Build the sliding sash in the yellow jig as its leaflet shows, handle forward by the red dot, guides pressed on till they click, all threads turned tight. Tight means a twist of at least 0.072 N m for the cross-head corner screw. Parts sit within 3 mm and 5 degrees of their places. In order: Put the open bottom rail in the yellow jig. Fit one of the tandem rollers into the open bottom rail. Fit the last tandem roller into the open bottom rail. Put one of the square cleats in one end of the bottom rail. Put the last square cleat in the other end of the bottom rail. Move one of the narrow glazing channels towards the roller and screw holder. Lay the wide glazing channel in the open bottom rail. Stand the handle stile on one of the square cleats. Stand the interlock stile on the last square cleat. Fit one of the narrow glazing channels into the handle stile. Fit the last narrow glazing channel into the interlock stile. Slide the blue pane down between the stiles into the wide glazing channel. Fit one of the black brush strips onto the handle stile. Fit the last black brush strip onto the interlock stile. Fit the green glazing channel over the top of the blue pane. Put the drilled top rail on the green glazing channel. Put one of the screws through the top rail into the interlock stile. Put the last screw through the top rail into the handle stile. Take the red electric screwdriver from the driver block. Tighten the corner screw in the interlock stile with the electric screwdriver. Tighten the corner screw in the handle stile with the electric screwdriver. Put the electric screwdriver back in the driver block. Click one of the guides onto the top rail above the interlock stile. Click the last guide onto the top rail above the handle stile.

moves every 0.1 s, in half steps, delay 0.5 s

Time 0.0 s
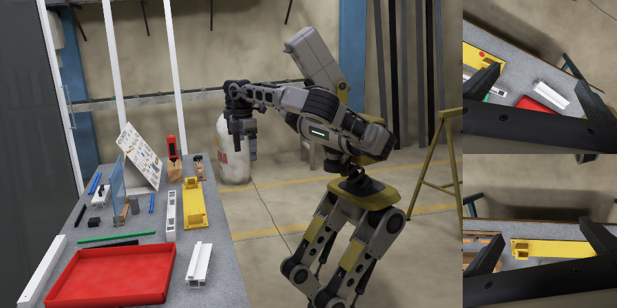C517 R498606660500600500539500408110e545571711 L504594555500600500539500408110e555546505

hold
R485500494500500503500e489498496 L507500486
R460500486502500509500e468500490 L519498463498500501500
R447490479503500513500e460494486 L528498446497500503500
R448476481501500514500e475466482 L531498443495500504500
R450464484501500514500 L531496443494500502500
R452452483503500516500 L535496435496500501500
R454434481502500519500 L542496422494500502500
R456434482502500519500 L548496411493500504500e569508443
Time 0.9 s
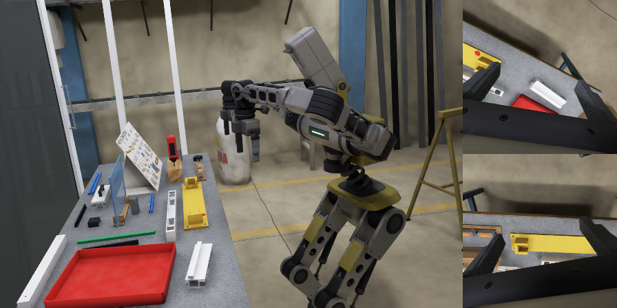C517 R491605658495600501539503408110e539571709 L507593549499600499539499408110e559546499

R459460485503500516500 L552496408493500504500e576512445
R464488488503500510500 L550496410494500502500e576520448
R482498494501500504500 L549496408494500502500e576526453
R496498498 L550494407493500504500e578528459
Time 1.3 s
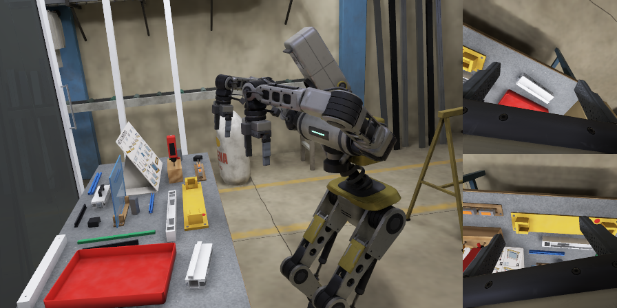C517 R480595654483599503538509408110e537557704 L515593534497600495539497408110e569547488

L552494408493500504500e577530465
L550494410494500502500
L549496408494500502500
L549496408493500504500
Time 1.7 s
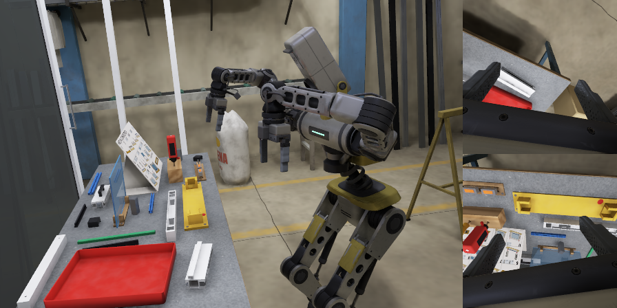C517 R473589651476597505537514408110e536550699 L526592514494599491539494408110e586551476

L549494408493500504500
L550494410493500504500
L547496412493500504500
L541496424494498502500
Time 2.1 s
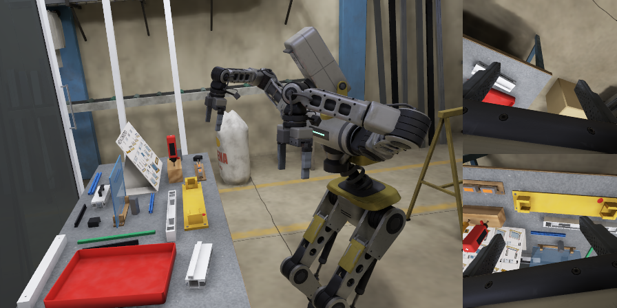C517 R473589651476597505537514408110e536550699 L537591494491599486539491409110e603559469

L530496442496498501500
L519498463496500501500
L509500485
hold
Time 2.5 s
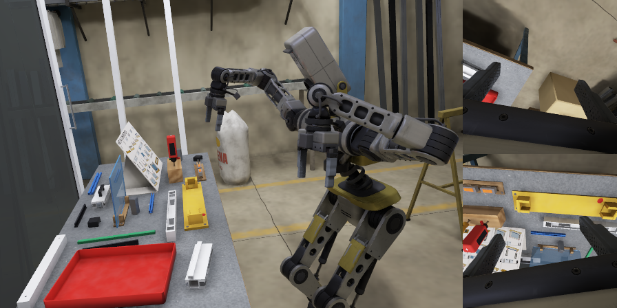C517 R473589651476597505537514408110e536550699 L548590474487597482539488409110e616569467

hold
hold
hold
R500498500 L500496500e504490502
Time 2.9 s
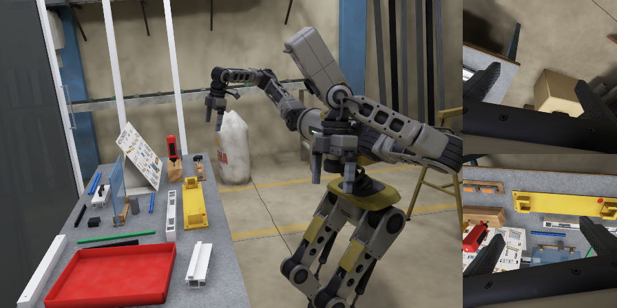C517 R473589651476597505537514408110e536550699 L553589466486597479540486409110e621573467

R500486500e501486502 L499484498e504478502
R500468500e500470500 L500466500e500466500
R500454500e502458499 L500456500e497458500
R500450500e502454499 L500452500e497456500
R500452500e502456499 L500454500e497456500
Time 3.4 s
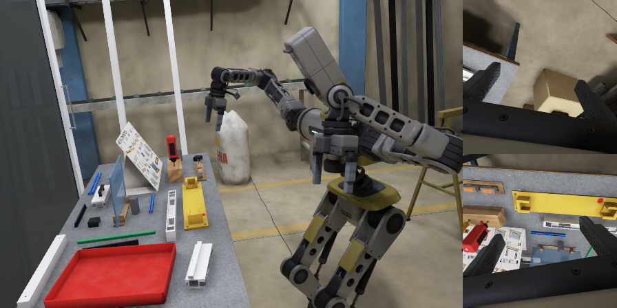C517 R473589651476597505537514408110e536550699 L552589466487597479540486409110e621572467

R500458500e500458500 L500458500e500458500
R500464500e500462503 L500462500e503460500
R500476500e498470504 L500476500e504468499
Re500486503
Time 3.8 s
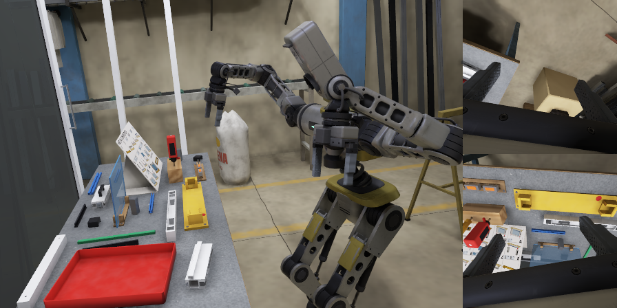C517 R473581652476597505537514408110e536542699 L552581466487597479540486409110e621564467

hold
hold
hold
hold
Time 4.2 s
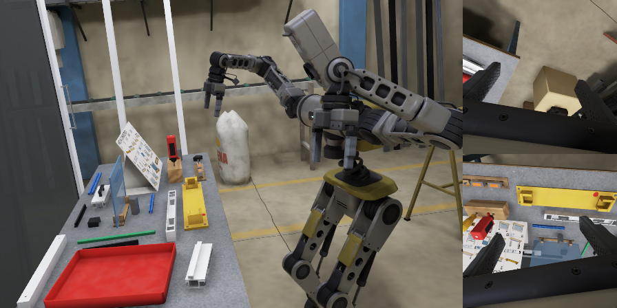C517 R473573652475597505537514408110e536533699 L552572466487597479540486409110e621555467

B500500499
B500500492
B500500482
B500500472
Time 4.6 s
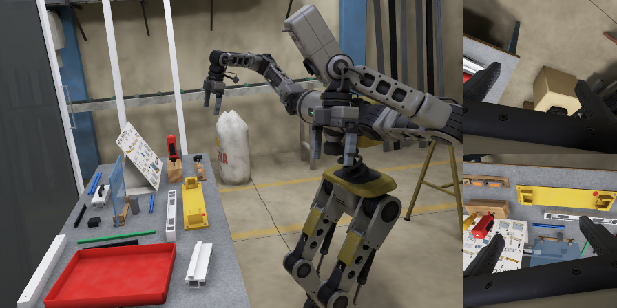C517 R473572652476597505537514408110e536533700 L552572466487597479540486409110e621555467

R500500503 L498498501 B500500463
B500500453
L498500501 B500500445
L498500501 B500500438
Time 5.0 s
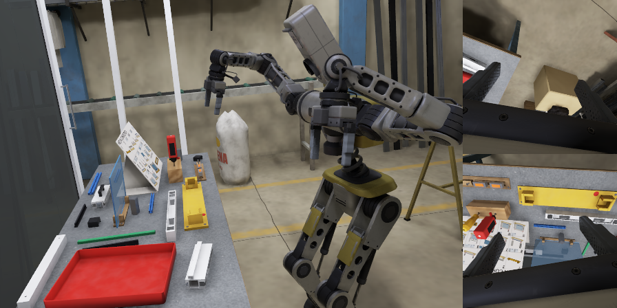C517 R475572655476597505535514407110e539533701 L549572467486597479538486408110e618555466

R501500502 B500500432
B500500426
B500500423
B500500421
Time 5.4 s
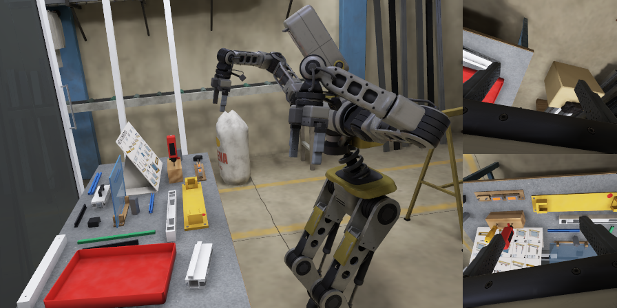C517 R484572671477597509522514403110e554533708 L532572475483597481525486404110e600555465

L500500500 B500500421
B500500421
B500500423
B500500426
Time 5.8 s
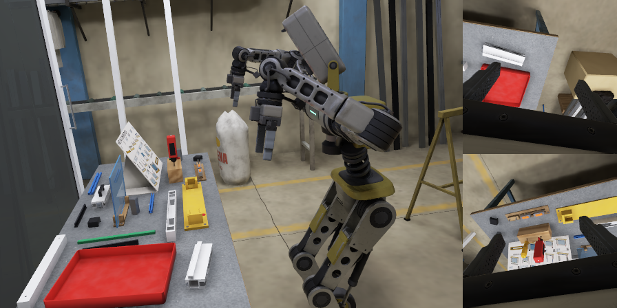C517 R504572694479597513501514401110e580534715 L507572492480597485503486401110e572555467

B500500431
B500500438
B500500445
R499500498 B500500452
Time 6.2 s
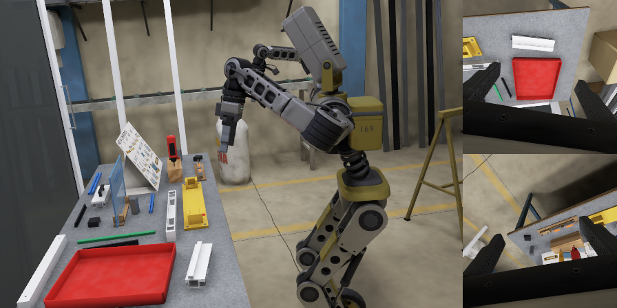C517 R530572713483597518477514404110e609534715 L485572516477597491480486403110e542555477

B500500461
B500500471
L500500497 B500500481
R499500498 B500500491
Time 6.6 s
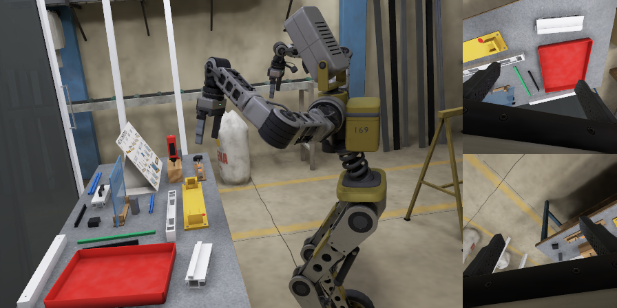C517 R554572724486597521459514410110e632534711 L473572539476597495462486409110e520555489

R497500500 L500500497 B505500498
B516500501
B529500501
B542500501
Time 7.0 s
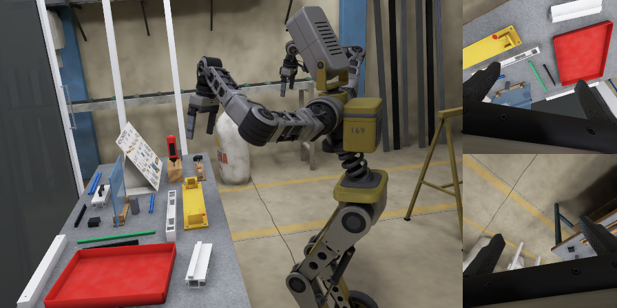C517 R566572727488597522451514414110e643534707 L468572551475597497453486413110e511555497

B551500500
B558500500
B562500500
B563500501
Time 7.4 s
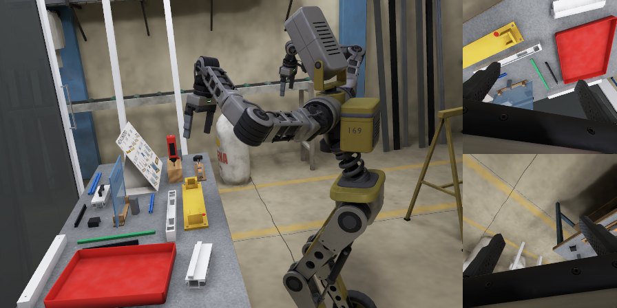C517 R561572730488597522450514414110e637533710 L463572554475597498453486413110e505555500

B560500501
B555500501
B547500500
B537500500
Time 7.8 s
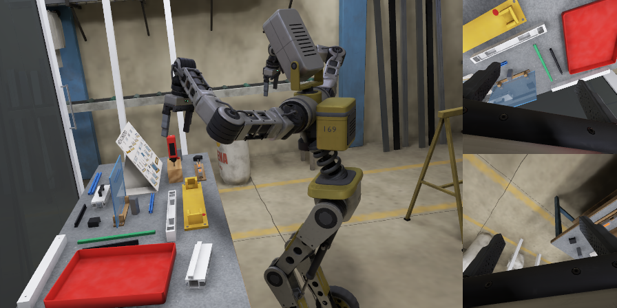C517 R539572742489597522451514414110e616533722 L441572566475597498453486413110e484555512

B525500500
B512500500
B503500505
B502500515
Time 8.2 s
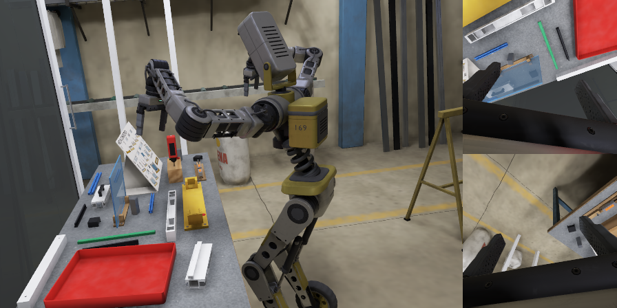C517 R517572754489597522451514414110e594533734 L420572577475597498453486413110e463555524

B505500528
L497502500 B508500540
R496500498 B510501551
L502500496 B512501560
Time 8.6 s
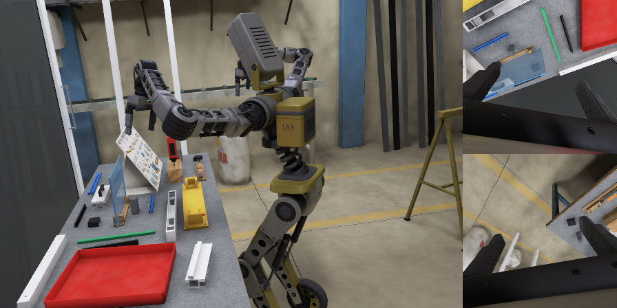C517 R511572757489597522451514414110e587533737 L414572580475597497454486413110e457555527

B514501567
B515501572
R498500501 B515501575
B514501576
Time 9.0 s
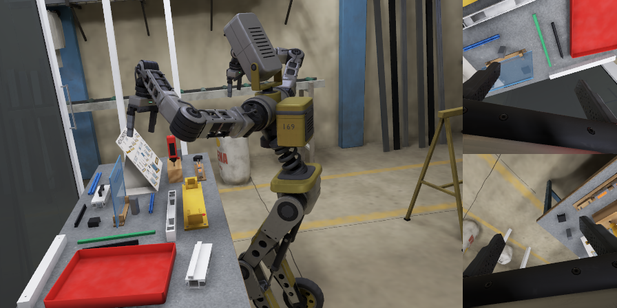C517 R493572754486597521461514409110e572533743 L417572567476597495464486408110e467555519

B514501573
B513501568
B512500561
B510500552
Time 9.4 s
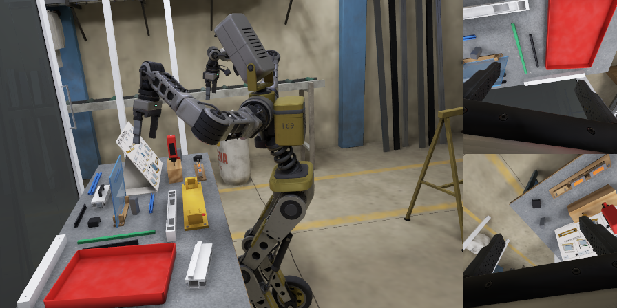C517 R461572743482597517482514403110e540533748 L427572543477597490484486402110e485555507

B508500541
R501500502 B505500529
L498500501 B503500516
R503500503 L498498504
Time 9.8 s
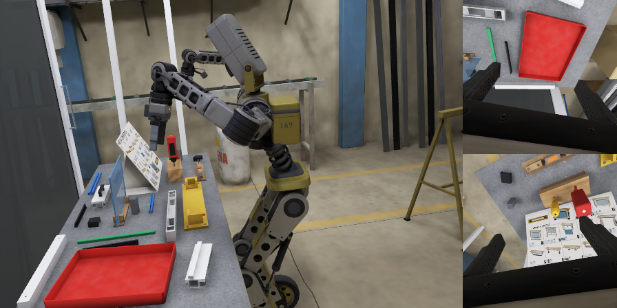C517 R433572725479597513502514401110e509533747 L441572523480597485505486401110e506555500

hold
hold
hold
hold
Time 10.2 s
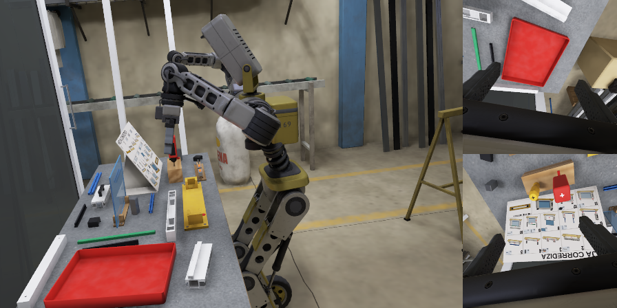C517 R421572716478597511511514402110e495533745 L449572515481597483514486402110e515555498

hold
L496518517502490499460
L491536536503480497460
L486552553504472499466
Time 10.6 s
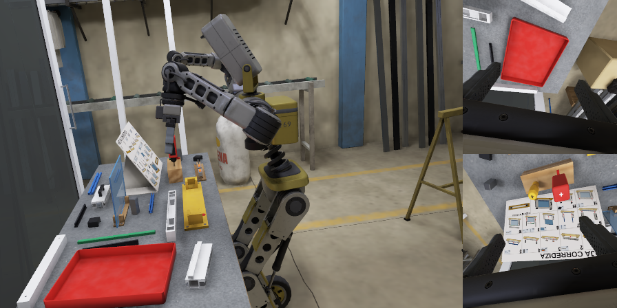C517 R422572716478597511511514402110e495533745 L448572516481597483514486402110e515555498

L485560564504466499500
L483566568506464498500
L483568568507462496500
L483566568507462496500
L485566570506462498500e449486516
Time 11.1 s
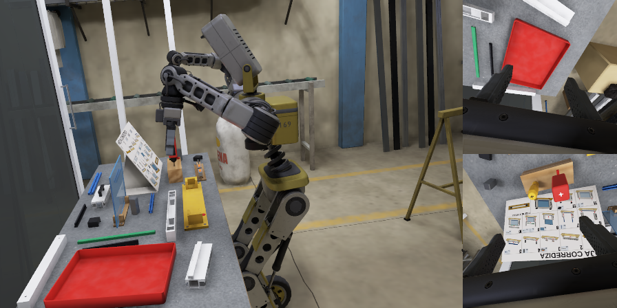C517 R422572716478597511511514402110e495533745 L447577521484597483524487404058e512554499

L485566570507462499500e445486522
L483566568507462499500e442490524
L483566568507464499500
L482566569507464499500
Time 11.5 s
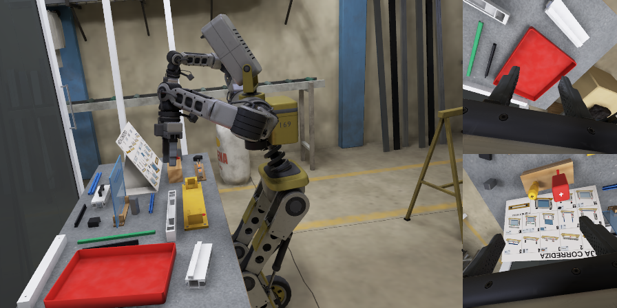C517 R422572716478597511511514402110e495533745 L443592536491598483549490414058e502552501

L482566569507462499500
L482566569507462502500
L482566569507462502500
L482566569507462502500e442516543
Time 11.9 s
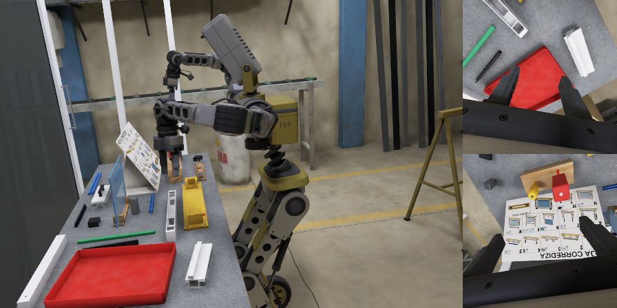C517 R422572716478597511511514402110e495533745 L440606551497599486571492430058e489550507

L481566568505462503500e444518546
L481564568505464503500e447526546
L479564569508464504500e450532549
L479566569508462504500
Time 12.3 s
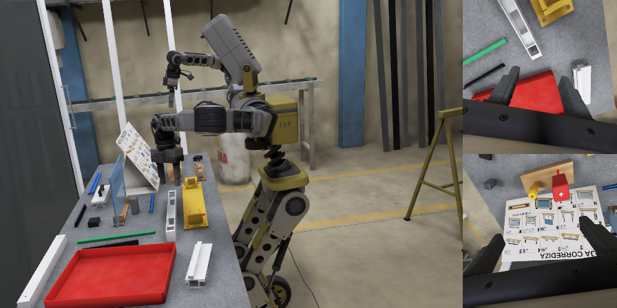C517 R422572716478597511511514402110e495533745 L436621566500599490588495453058e475553515

L482564566507464502500
L482560564505466503500
L485546551505472503500
L490532535504482502500
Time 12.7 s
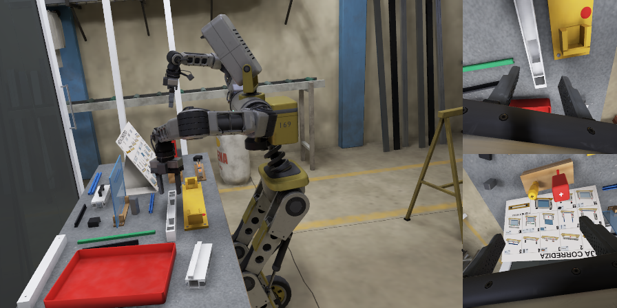C517 R422572716478597511511514402110e495533745 L432635581501600494598497479058e463558525

L494516518501490502500
hold
hold
hold
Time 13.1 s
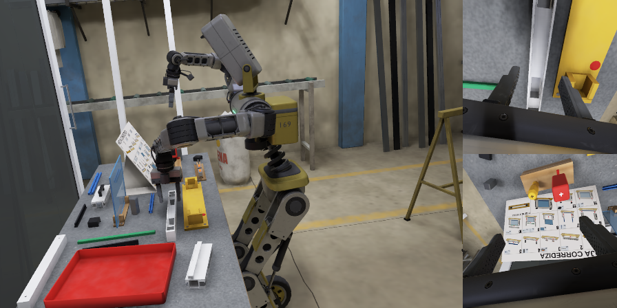C517 R422572716478597511511514402110e495533745 L428649595501600499600499505058e455567536

hold
L502518499
L502536499
L502546499
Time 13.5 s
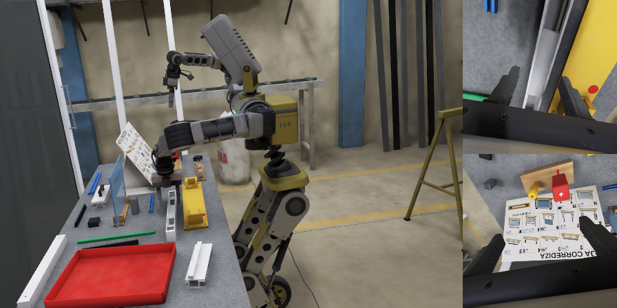C517 R422572716478597511511514402110e495533745 L427652598500600500599500512058e454568538

L502544499e495516512
L502540499e496518511
L500534500e498520507
L500522500
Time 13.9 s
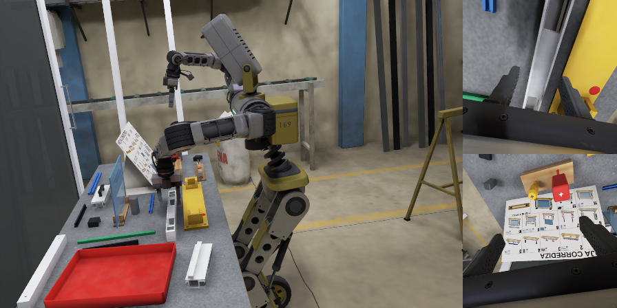C517 R422572716478597511511514402110e495533745 L428656598500600500599500512058e454571538

hold
hold
L500498500500500500460
L500500500500500500460
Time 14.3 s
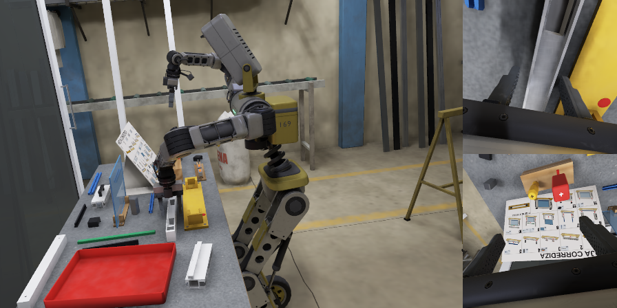C517 R422572716478597511511514402110e495533745 L428665598500600500599500512058e453575540

L500500500500500500460
L500500500500500500490
L500500500500500500490
L500500500500500500490
